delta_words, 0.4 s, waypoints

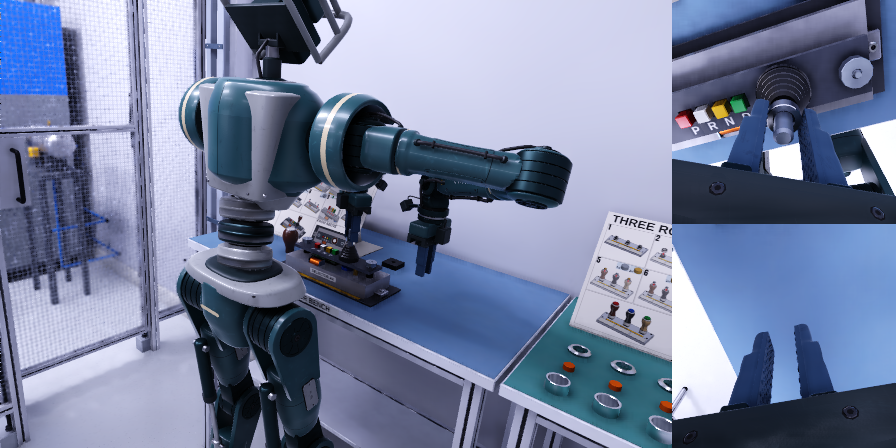R 238 418 1016, -1 100 1, 67 0 75, 19. L 73 403 1176, 0 100 -1, 35 -1 -94, 26. Base. Camera 540, 2 30 95, 100 -8 0

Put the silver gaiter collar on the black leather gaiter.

L down 11 tipaway 0 close 26
